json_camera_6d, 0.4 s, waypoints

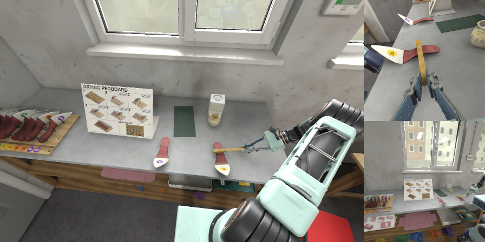R 345 155 822, -82 37 44, -5 -80 59, 13. Base. Head 6 49. Camera 762, 0 -66 -75
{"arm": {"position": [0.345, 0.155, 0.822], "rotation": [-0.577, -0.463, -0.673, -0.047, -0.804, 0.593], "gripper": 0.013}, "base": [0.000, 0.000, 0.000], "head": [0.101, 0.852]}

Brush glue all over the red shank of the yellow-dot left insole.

{"arm": {"position": [0.399, 0.154, 0.823], "rotation": [-0.583, -0.460, -0.669, -0.047, -0.803, 0.594], "gripper": 0.009}, "base": [0.000, 0.000, 0.000], "head": [0.098, 0.850]}
